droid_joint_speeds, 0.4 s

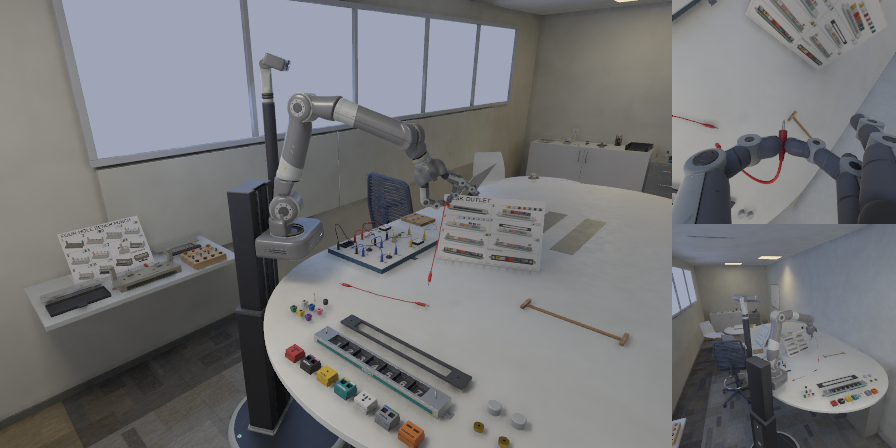R joints -12 8 -19 101 12 52 -51, 670 9 363, 50 20 -84, 82 22 53, 4, tips 0 -16 159, 30 95 176, 0 11 161, -30 95 176. Torso joints 973. Base. Camera 686 -1408 798, -27 90 -35, 96 28 -2

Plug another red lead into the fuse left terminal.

[-0.37, -0.56, 0.28, 0.31, -0.99, 0.05, 0.64, 1.00, 0.000, 0.000, 0.000, 0.000, 0.000, 0.000, 0.000, 0.000, 0.000, 0.000, 0.000, 0.000, 0.000, 0.000, 0.000, 0.000]
